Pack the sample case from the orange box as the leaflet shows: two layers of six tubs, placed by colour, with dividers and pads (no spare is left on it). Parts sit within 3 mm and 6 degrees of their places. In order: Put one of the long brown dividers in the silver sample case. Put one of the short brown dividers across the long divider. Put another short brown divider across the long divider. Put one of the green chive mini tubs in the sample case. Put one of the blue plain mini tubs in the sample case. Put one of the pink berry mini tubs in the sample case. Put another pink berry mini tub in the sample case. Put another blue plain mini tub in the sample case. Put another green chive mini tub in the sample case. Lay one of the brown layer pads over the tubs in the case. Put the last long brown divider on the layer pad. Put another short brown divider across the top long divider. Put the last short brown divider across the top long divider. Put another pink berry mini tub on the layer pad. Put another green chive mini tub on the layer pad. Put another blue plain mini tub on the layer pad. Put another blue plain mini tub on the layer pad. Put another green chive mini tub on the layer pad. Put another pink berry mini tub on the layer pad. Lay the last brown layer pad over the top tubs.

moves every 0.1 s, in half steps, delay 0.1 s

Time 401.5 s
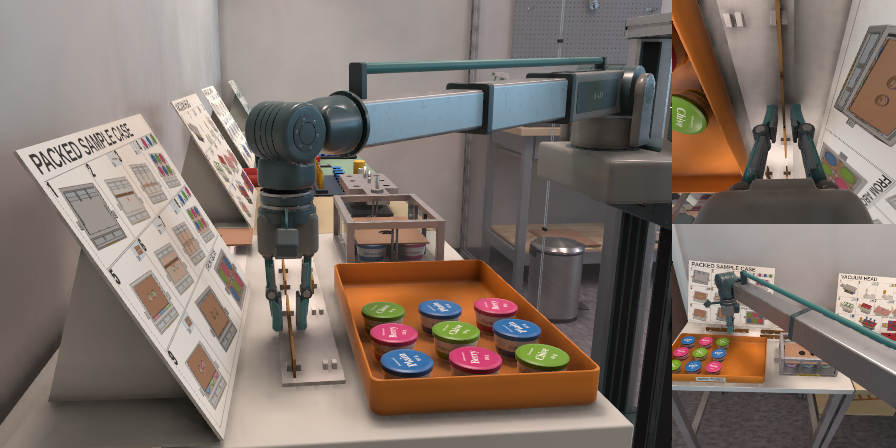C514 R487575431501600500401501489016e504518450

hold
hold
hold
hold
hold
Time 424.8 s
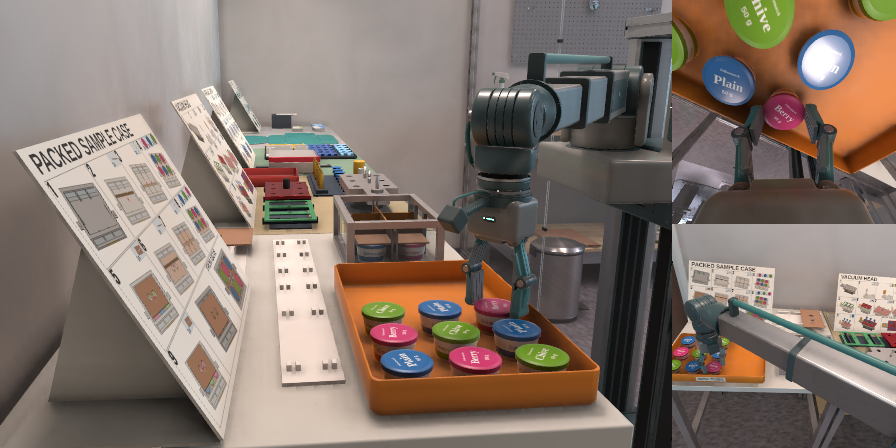C514 R552571435500600500433500575053e565514457

R500500500500500500496
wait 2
R500480500
R497460505502502501500
R484442538502508501500
R469438575500516500500
R453440608500522500500
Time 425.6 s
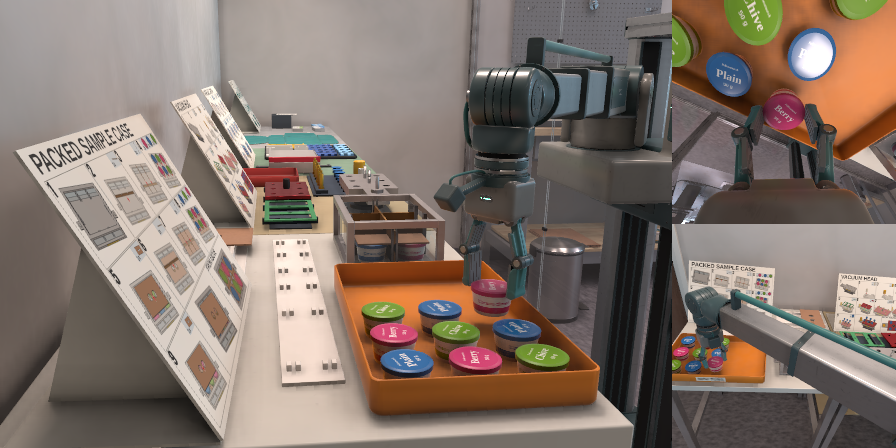C514 R551564439500600501436499576053e564509458

R447450626500526500500
R445456632500528500500
R443460635500528500500
R441460634500528500500
R441460634502528501500
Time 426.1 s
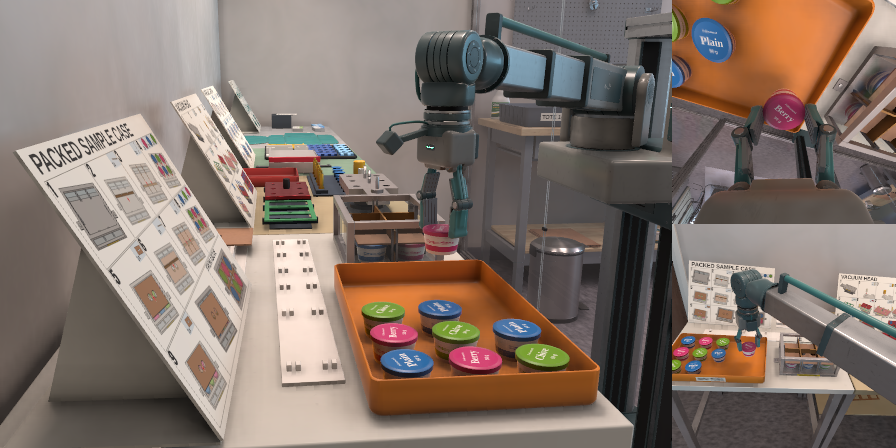C514 R538553468500600499453501588053e555499485

R443460635502528501500
R443462635502528501500
R443462635500530500500
R444468633500528500500
R445482632502528501500
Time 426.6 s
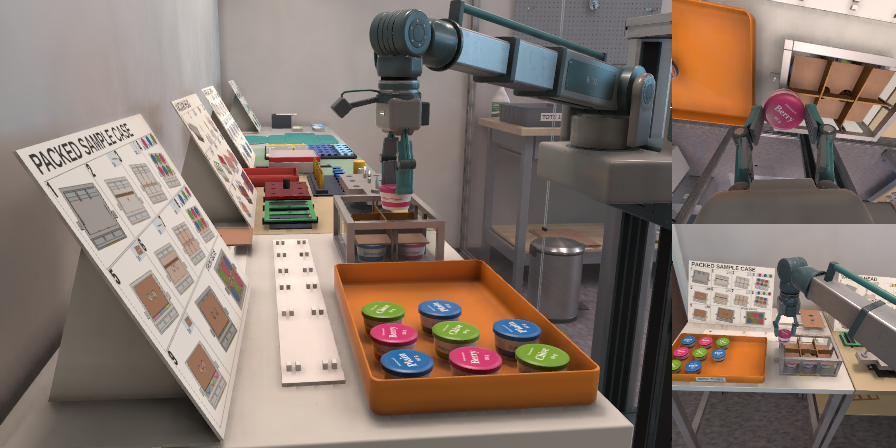C514 R525544499500600499474501597053e544491513

R448500624502526501500
R460522591502520501500
R477534552
R491528520502504501500
R498512506500502500500
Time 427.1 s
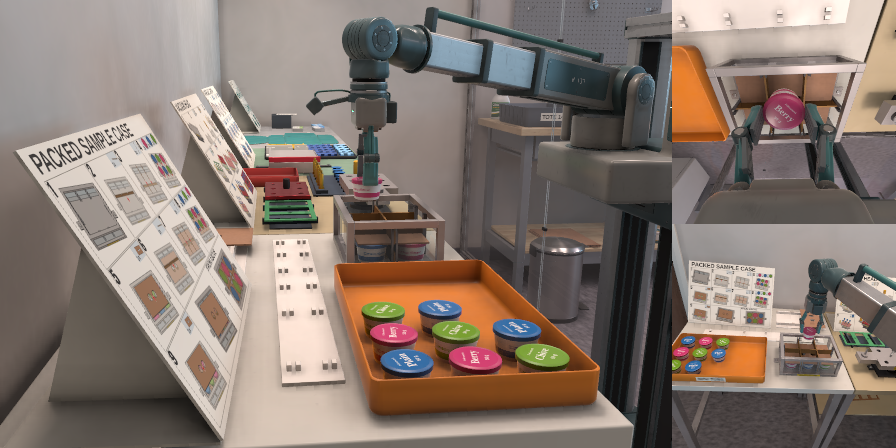C514 R516546521500600500490500599053e536492534

hold
R500500500
hold
R501502498
R500514500
R500530500
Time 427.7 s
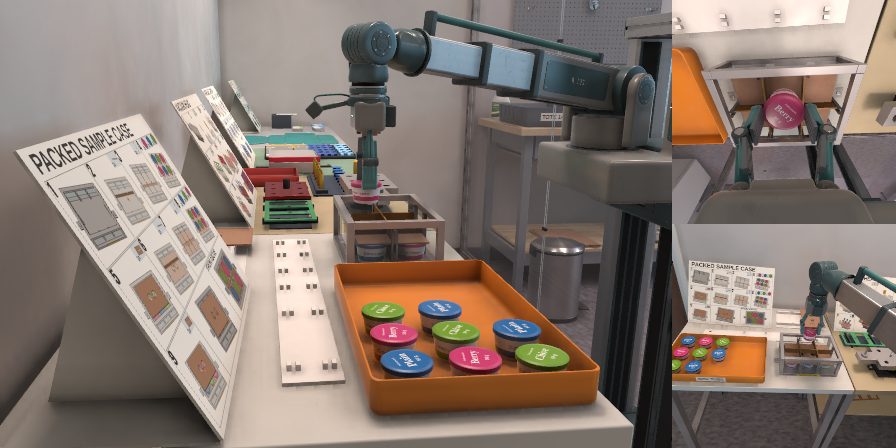C514 R516547521500600500490500600053e536494535

R498546499
R498554499
R498548499
R500538500
R500522500
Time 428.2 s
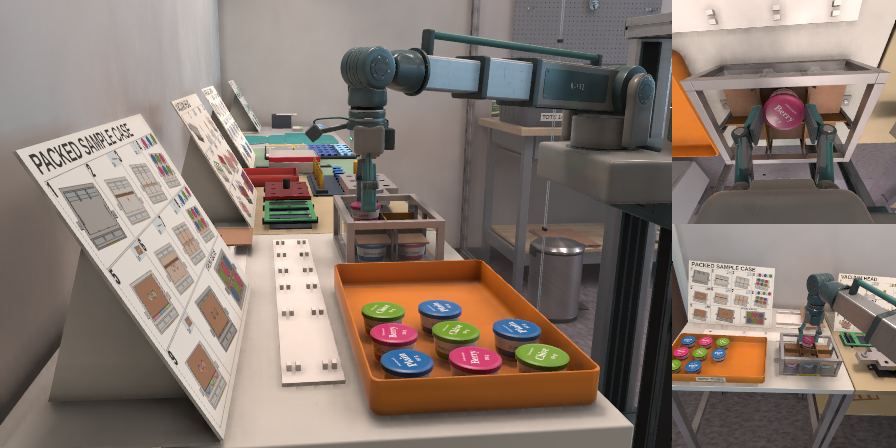C514 R515558521500600500490500600053e536502535

R500512500500500500510
R500504500500500500507
hold
hold
hold
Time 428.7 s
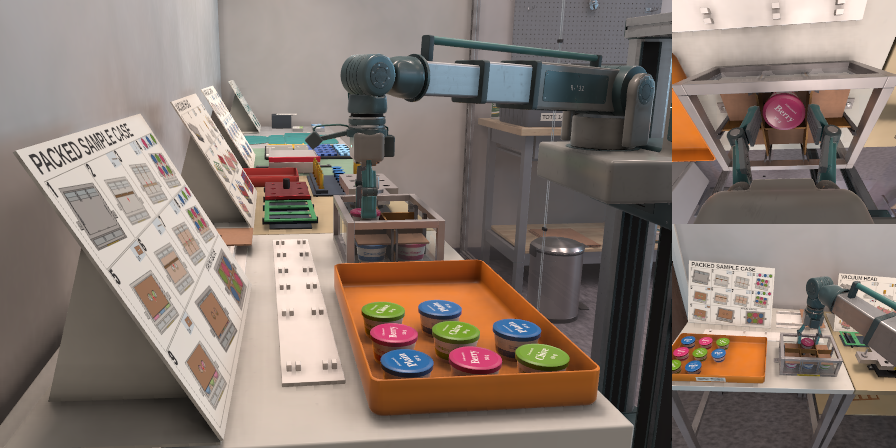C514 R515560521500600500490500600060e536504535

hold
R500482500
R500464493503498499500
R500450461503492499500
R500450421500484500500
R501466385500480500500
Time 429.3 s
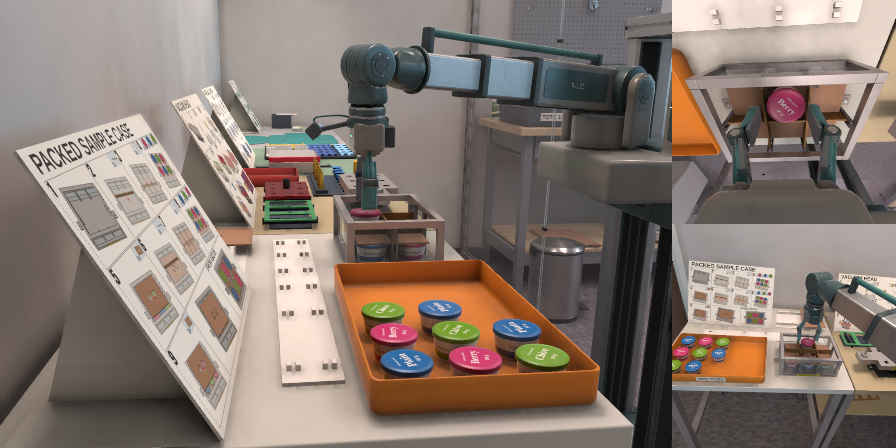C514 R515555519500600501489499599060e536500532

R502488369500476500500
R500506360500474500500
R501516359498474499500
R501520359498474499500
R503520360500474500500
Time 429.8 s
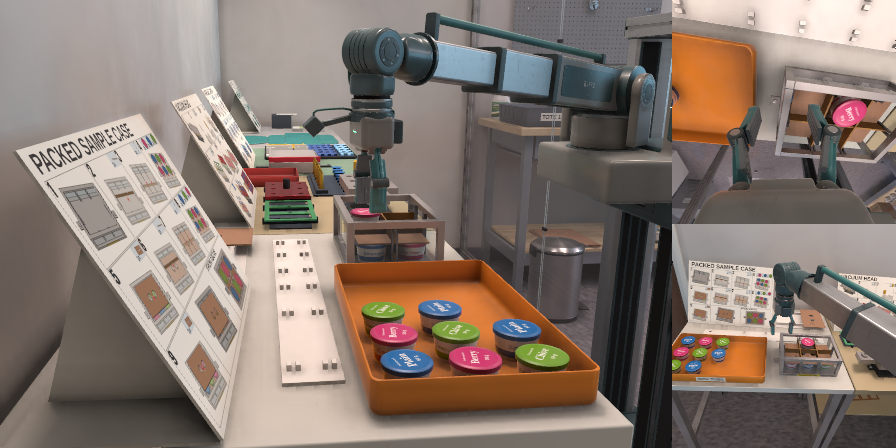C514 R515552489500600501470499595060e534497506

R503520360500474500500
R501520359500474500500
R501522359498474499500
R502524361497474501500
R503532367497476501500
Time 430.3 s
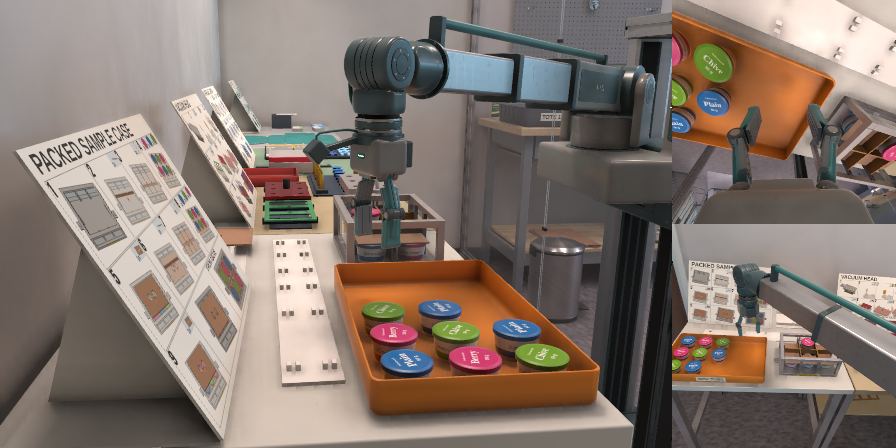C514 R516556457500600501451499587060e532501475

R502538379500478500500
R500540411500484500500
R500538447500490500500
R500526478
hold
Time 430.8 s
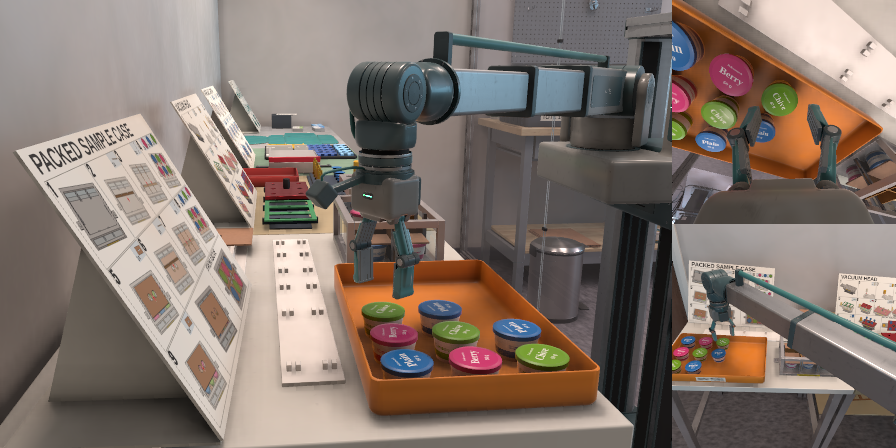C514 R516565433500600501438499579060e531508452

hold
hold
R502514501
R503528499
R501532498
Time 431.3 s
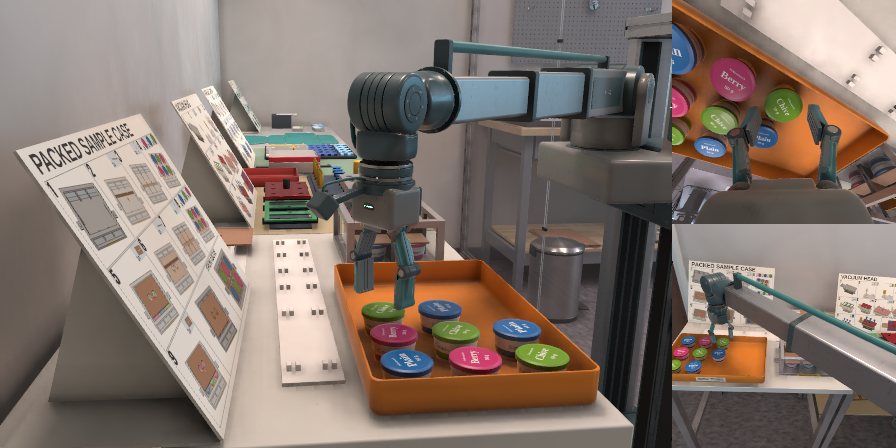C514 R516568432500600501438499578060e531510451

R500522500497498501500
hold
R500502500500500500500
R500500500
R500500500500500500489
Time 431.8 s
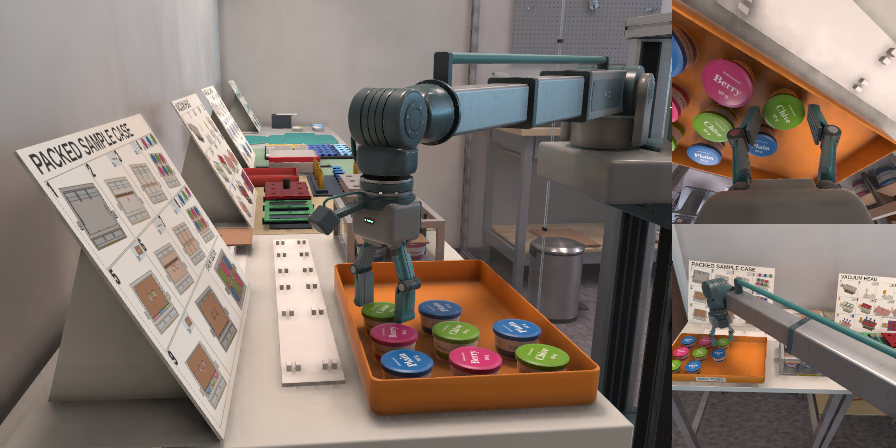C514 R517571432500600500437500578060e532514452

R500500500
R500500500
hold
hold
hold
R500482500
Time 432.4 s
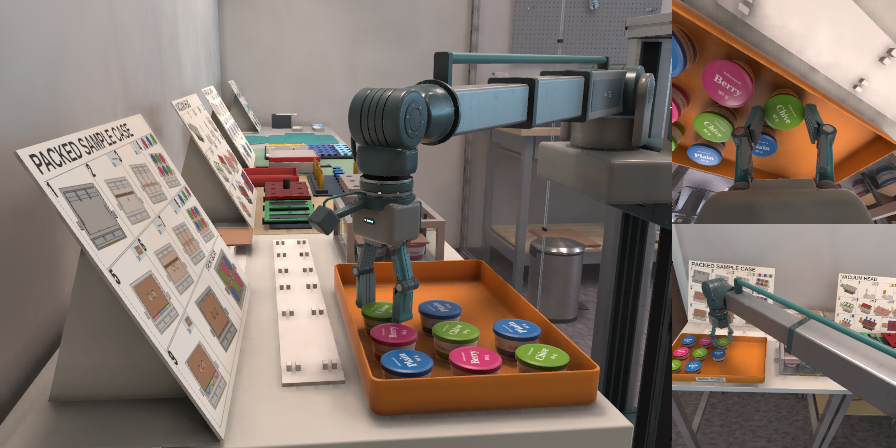C514 R516571432500600500437500578053e532514452

R501462506500502500500
R508442539500508500500
R514436579500514500500
R519440614500520500500
R521448633501524498500
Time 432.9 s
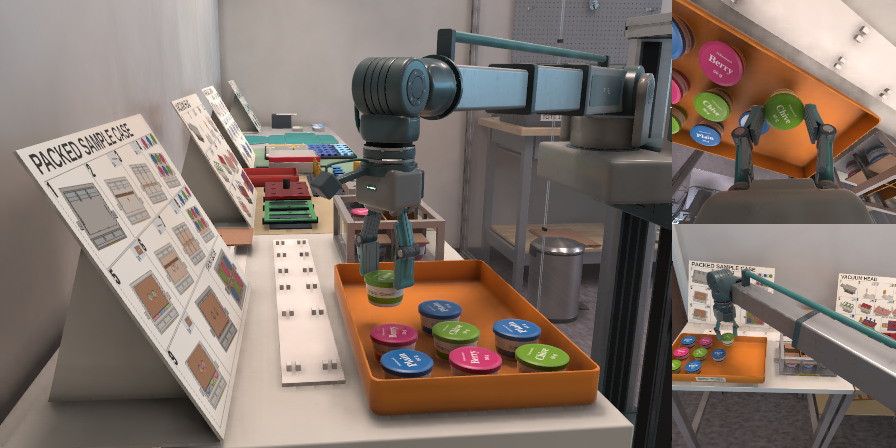C514 R518561440500600500442500581053e533506458

R521456640501526498500
R525460642500526500500
R524462644500526500500
R525460642502526501500
R522460643503526499500
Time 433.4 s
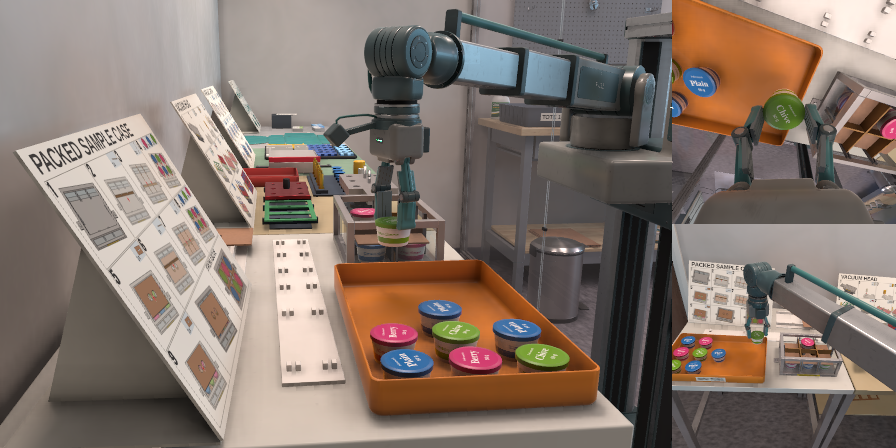C514 R523552470500600499458501591053e540497488

R525462642501526498500
R524462644500526500500
R524468644500526500500
R523482641502526501500
R523500631503524499500
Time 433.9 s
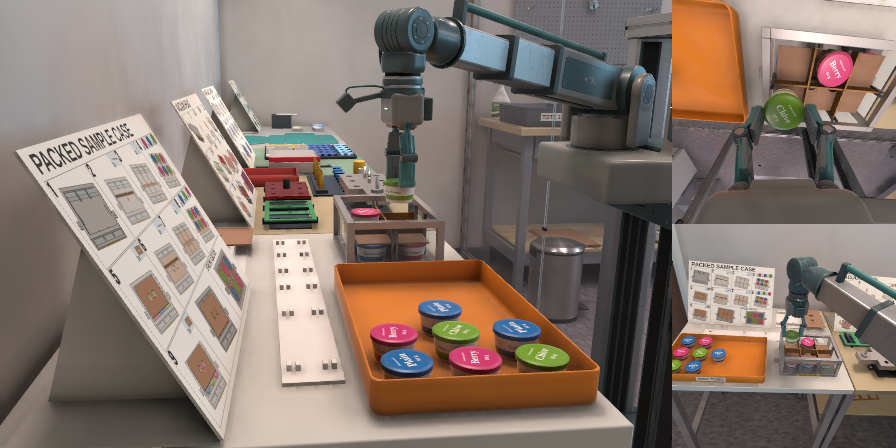C514 R529543506500600499480501598053e547490520

R516522595503518499500
R509532554
R504528519500504500500
hold
hold
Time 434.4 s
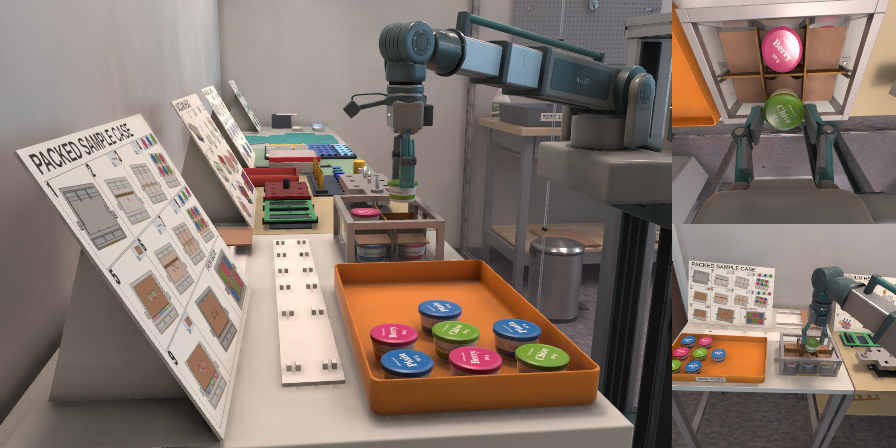C514 R532547522500600500490500600053e551493537

hold
R500514500
R502530501
R502546501
R503554499
R503548499
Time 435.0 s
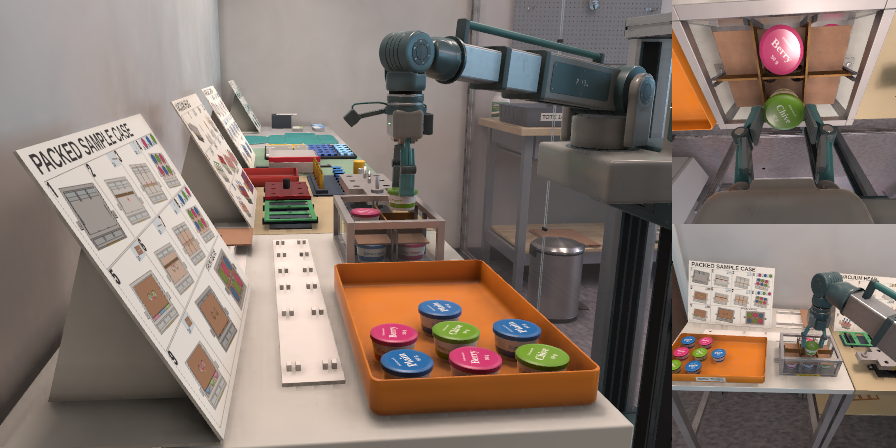C514 R532552522500600500490500600053e552498538

R502538501
R502520501
R500510500500500500510
R500504500500500500507
hold
